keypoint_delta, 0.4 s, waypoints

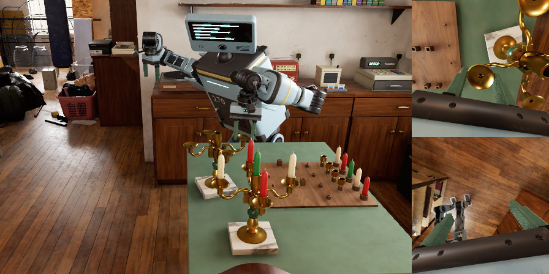R -296 468 2027, 0 100 0, -63 0 78, 110. L 145 504 1238, -3 100 -3, -99 -2 17, 48. Base. Camera 702, 0 38 93, 100 -1 0

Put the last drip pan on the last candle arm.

R500500500 L500503501509501495491500498 B500500500
